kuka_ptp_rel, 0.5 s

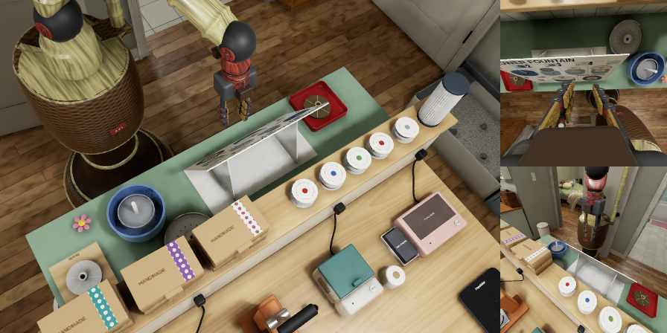R joints -19 7 21 89 1 62 25, 564 189 1147, 1 2 -100, -12 -99 -2, 40. Torso joints 245. Base. Camera 1018 -250 2114, -29 35 -89, 65 75 8

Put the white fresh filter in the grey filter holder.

PTP_REL {A1 12.18, A2 -3.57, A3 1.00, A4 3.80, A5 -0.19, A6 -1.31, A7 -12.12}
